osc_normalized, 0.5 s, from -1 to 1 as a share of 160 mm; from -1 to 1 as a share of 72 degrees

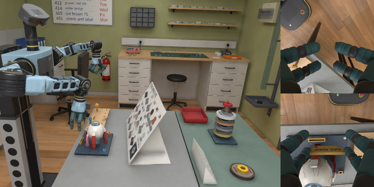R 358 -242 102, -14 1 -99, 0 100 1, 61, tips 19 -39 131, 19 39 131, -19 40 132, -19 -40 131. L 335 342 202, 0 0 -100, 64 77 0, 20, tips 19 18 109, 19 -18 109, -19 -18 109, -19 18 109. Base. Camera 684 -1223 638, -1 94 -34, 100 3 3

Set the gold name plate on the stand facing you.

[0.006, -0.057, -0.089, 0.001, -0.004, 0.000, -0.11, 0.000, 0.000, 0.000, 0.000, 0.000, 0.000, 0.000, -0.007, -0.002, 0.000, 0.000, 0.000, 0.000, -0.002, 0.001, 0.000, 0.000, 0.000, 0.64, 0.000, 0.000, 0.000, 0.000, 0.000, 0.000, 0.000, 0.000, 0.000, 0.000, 0.000, 0.000, 0.000, 0.000, 0.000]
